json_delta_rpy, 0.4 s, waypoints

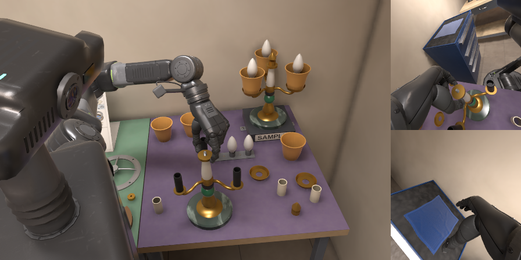R 338 -518 510, 0 0 -100, 100 0 0, 96, tips 15 -12 123, 21 106 124, 4 106 125, -13 107 122, -28 104 102. L 300 273 238, -16 -6 -98, -34 94 0, 24, tips 16 -20 124, 15 -74 125, 7 -44 64, -10 -42 58, -22 -41 52. Base. Camera 91 -308 811, 24 74 -62, 93 -37 -8

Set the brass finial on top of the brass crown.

{"right": {"position": {"x": 0.5, "y": 0.2, "z": -0.1}, "rotation": {"roll": 0.0, "pitch": 0.3, "yaw": 0.0}}, "left": {"position": {"x": 14.0, "y": -2.4, "z": 40.5}, "rotation": {"roll": -0.2, "pitch": 0.0, "yaw": 0.4}, "grip": 0.35, "thumb": {"thumb_x": 0.0, "thumb_y": 6.7, "thumb_z": 0.0}, "index": {"index_x": 0.0, "index_y": -6.1, "index_z": 0.0}, "middle": {"middle_x": -0.5, "middle_y": 1.0, "middle_z": 8.8}, "ring": {"ring_x": 0.0, "ring_y": 1.6, "ring_z": 6.5}, "little": {"little_x": 0.9, "little_y": 1.0, "little_z": 5.4}}, "base": {"forward": 0.1, "left": 0.0, "turn_left": 0.0}}
